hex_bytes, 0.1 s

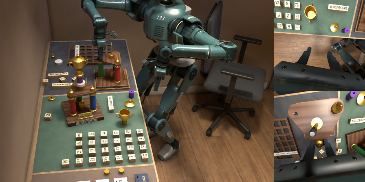R -170 1022 1685, 0 100 0, 25 0 -97, 31. L 135 996 1376, -14 99 0, 2 1 100, 54. Base. Camera 1202, 2 60 80, 100 -4 0

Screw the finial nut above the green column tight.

7FB7FC80680280256DB79800800800800800800823800800800
